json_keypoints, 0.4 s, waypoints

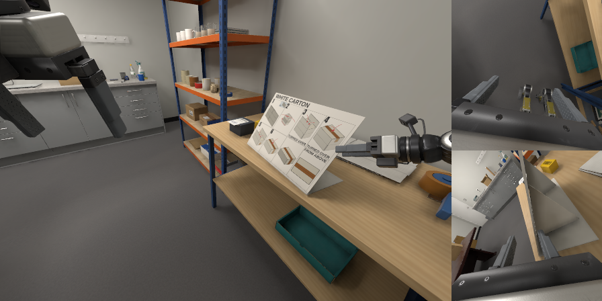R 559 -366 172, 67 60 -44, 38 -79 -48, 45. L 344 209 340, 25 1 -97, -1 -100 -1, 110. Base. Camera 130 -1 425, 86 -1 -50, -1 -100 0
{"right": {"points": [478.2, -437.7, 224.3, 546.4, -340.2, 187.8, 571.4, -391.4, 156.2]}, "left": {"points": [314.1, 208.4, 455.9, 344.0, 144.2, 339.2, 344.8, 274.2, 340.3]}, "base": [0.0, 0.0, 0.000]}

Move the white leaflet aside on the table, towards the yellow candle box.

{"right": {"points": [477.9, -441.1, 207.9, 551.0, -347.4, 171.3, 573.3, -399.8, 139.7]}, "left": {"points": [314.2, 208.3, 455.8, 344.1, 144.1, 339.1, 344.9, 274.1, 340.3]}}
